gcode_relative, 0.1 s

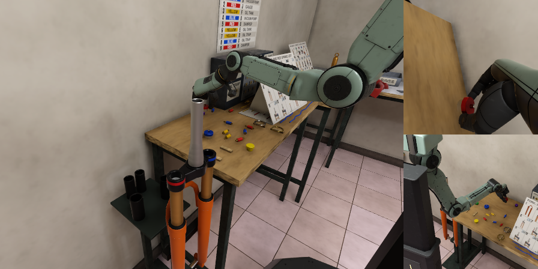R 650 -268 282, 14 -48 -87, 96 28 0, 18, tips 19 31 148, 20 82 150, 9 54 75, -13 51 67. Base. Camera 300 551 622, 35 -80 -48, -91 -42 3

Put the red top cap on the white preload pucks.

G91 G1 X0.5 Y0.0 Z8.8 A0.0 B0.0 C0.0 S2.6
